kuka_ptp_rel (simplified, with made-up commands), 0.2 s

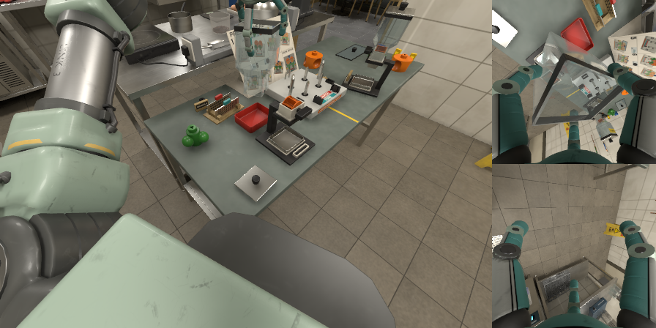R joints 125 65 -69 117 -150 157 -146, 403 -371 453, 54 -13 -83, 51 -74 44, 142, tips 0 -82 147, 71 41 147, -71 41 147. L joints 117 33 -94 65 -121 117 57, 631 265 376, 28 -1 -96, 42 90 11, 109, tips 0 64 147, 51 -31 147, -54 -31 147. Torso joints 315. Base. Head 27 52. Camera 93 33 562, 55 28 -79, 45 -89 0

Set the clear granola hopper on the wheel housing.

L: PTP_REL {A1 -0.68, A2 -3.80, A3 2.02, A4 -0.49, A5 1.54, A6 -3.00, A7 -4.09}
L: GRIP(93.8)
